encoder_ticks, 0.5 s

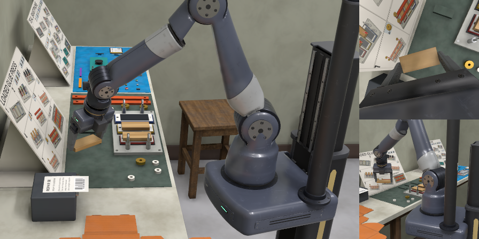R joints 18 32 95 -25 41 -113, 489 -203 105, 14 -34 -93, -92 -39 1, 91. Torso joints 513. Base. Camera 817 1228 900, -35 -83 -44, -93 36 7
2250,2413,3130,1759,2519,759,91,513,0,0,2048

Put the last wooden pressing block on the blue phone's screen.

2428,2404,3182,1740,2471,760,82,513,0,0,2048
